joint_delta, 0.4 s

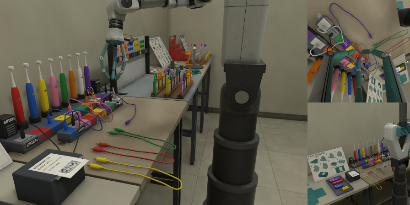R joints 89 68 -96 117 97 -71 -65, 504 -265 179, 0 29 -96, -37 89 27, 22, tips 0 -18 199, 15 9 199, -15 9 199. Torso joints 434. Base. Camera 45 644 391, 28 -91 -31, -96 -29 -1

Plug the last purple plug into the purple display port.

R494550488541515549669499t500500500i500500500m499501500 T503 B500500500
